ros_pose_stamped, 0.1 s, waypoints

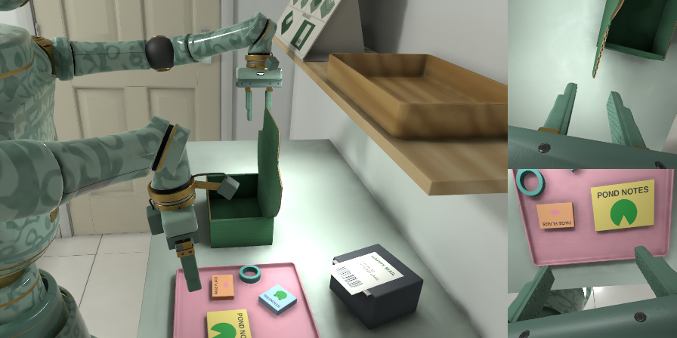R 456 -303 918, 15 1 -99, 12 -99 0, 94. L 639 173 1006, 0 -20 -98, -100 0 0, 36. Base. Camera 467 -878 1366, 14 89 -43, 99 -14 3
right_pose: {position: {x: 0.4564, y: -0.3031, z: 0.9177}, orientation: {x: -0.995, y: -0.060, z: -0.075, w: 0.002}}
right_gripper: {position: 0.0939}
left_pose: {position: {x: 0.6388, y: 0.1727, z: 1.0057}, orientation: {x: 0.703, y: -0.704, z: 0.070, w: 0.070}}
left_gripper: {position: 0.0359}
base: {forward: 0.0000, left: 0.0000, turn_left: 0.000}

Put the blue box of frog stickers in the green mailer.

right_pose: {position: {x: 0.5112, y: -0.3059, z: 0.9013}, orientation: {x: -0.983, y: -0.159, z: -0.088, w: 0.016}}
right_gripper: {position: 0.0818}
left_pose: {position: {x: 0.6389, y: 0.1738, z: 1.0052}, orientation: {x: 0.708, y: -0.699, z: 0.072, w: 0.068}}
base: {forward: 0.0000, left: -0.0001, turn_left: 0.000}
